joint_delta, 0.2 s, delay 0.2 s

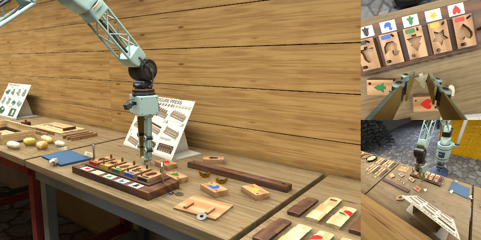R joints 1 50 84 0 46 -161, 927 -17 926, 1 0 -100, 35 94 0, 38. Torso joints 146. Base. Camera -4 -1063 1306, 73 66 -17, 67 -74 -1

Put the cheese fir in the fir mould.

R499427613499466504498 B500500500
